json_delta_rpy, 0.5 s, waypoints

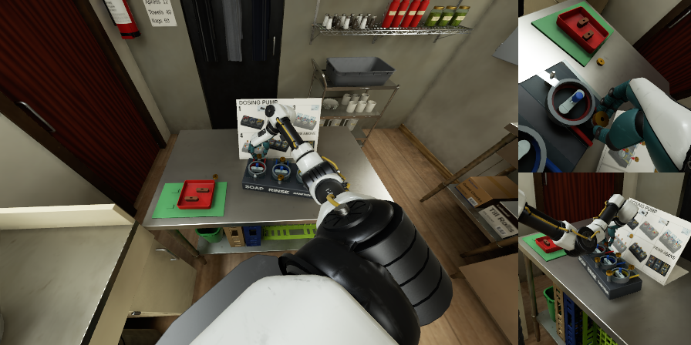R 501 -432 106, 0 -1 -100, 57 82 -1, 17, tips 15 31 124, 23 64 125, 7 62 124, -10 43 56, -22 42 51. Base. Head -40 50. Camera 52 -54 682, 49 -41 -77, -64 -77 0

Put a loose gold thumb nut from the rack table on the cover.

{"arm": {"position": {"x": -0.3, "y": 0.0, "z": 0.4}, "rotation": {"roll": 0.3, "pitch": -0.2, "yaw": -53.7}, "grip": 0.02, "thumb": {"thumb_x": 3.4, "thumb_y": 23.9, "thumb_z": -9.0}, "index": {"index_x": -2.3, "index_y": -15.4, "index_z": -5.7}, "middle": {"middle_x": -1.1, "middle_y": -10.0, "middle_z": -3.9}, "ring": {"ring_x": -0.1, "ring_y": 0.2, "ring_z": -0.1}, "little": {"little_x": 0.3, "little_y": 0.0, "little_z": -0.1}}, "base": {"forward": -0.1, "left": -0.2, "turn_left": 0.0}}
